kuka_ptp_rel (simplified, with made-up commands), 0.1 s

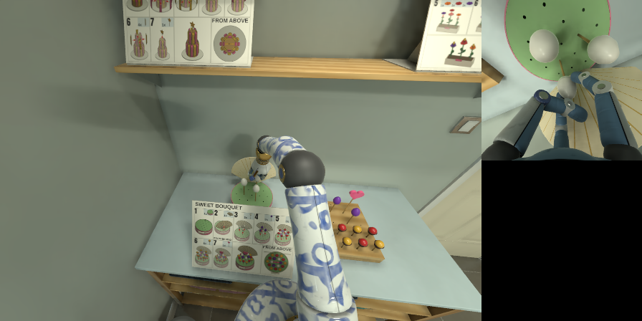R joints -14 46 -1 74 2 48 -24, 658 149 986, 20 7 -98, 79 58 20, 37, tips 0 28 102, 23 12 151, -22 11 151. Torso joints 594. Base. Camera 25 162 1628, 76 10 -64, 12 -99 0

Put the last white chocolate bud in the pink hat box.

GRIP(44.8)
SET_middle({middle_x 1.0, middle_y 0.0, middle_z 0.0})
